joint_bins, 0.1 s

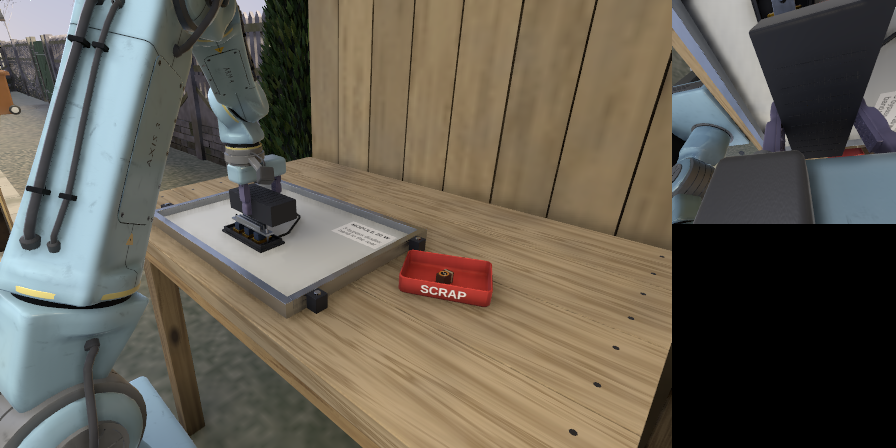R joints -10 23 33 105 -33 66 -59, 435 268 76, 0 0 -100, 100 1 0, 57. Torso joints 392. Camera 66 -336 344, 64 65 -40, 71 -70 0

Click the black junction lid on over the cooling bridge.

124 131 127 130 127 122 135 169 128
